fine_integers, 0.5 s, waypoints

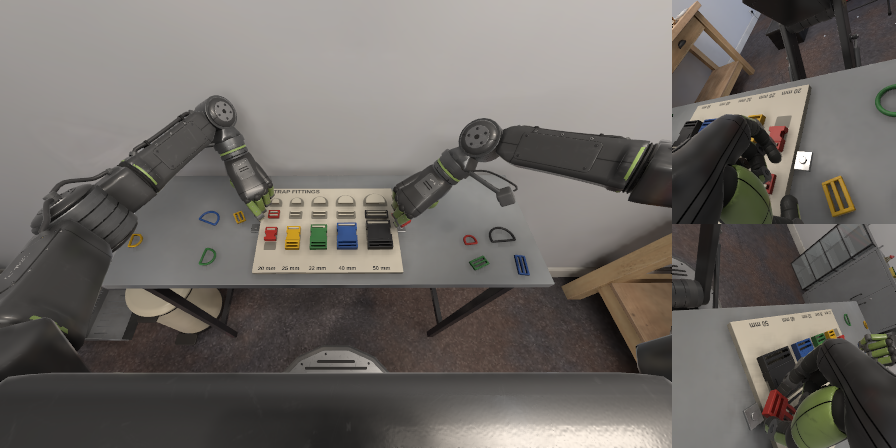R 435 -159 53, 17 11 -98, -55 83 0, 12, tips 15 28 125, 15 66 126, 7 44 67, -9 40 59, -21 40 53. L 472 199 33, -4 2 -100, 81 59 -2, 21, tips 16 -21 106, 17 -72 107, 6 -44 74, -10 -40 65, -21 -39 59. Base. Head 0 57. Camera 93 -1 570, 54 0 -84, 0 -100 0
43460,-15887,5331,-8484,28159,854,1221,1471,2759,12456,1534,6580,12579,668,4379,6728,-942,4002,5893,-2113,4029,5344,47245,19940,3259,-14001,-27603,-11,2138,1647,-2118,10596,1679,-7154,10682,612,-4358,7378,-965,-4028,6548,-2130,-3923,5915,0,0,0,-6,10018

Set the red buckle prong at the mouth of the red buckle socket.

39698,-1155,5335,-4484,29077,478,23,1565,4446,11976,1711,4942,12060,674,4483,6248,-1042,4101,5693,-2105,4114,5220,47262,24348,1869,-15954,-26866,383,2336,1655,-1969,10626,1691,-7301,10705,612,-4350,7477,-965,-4029,6651,-2066,-3935,5933,0,1,-1,-4,10016
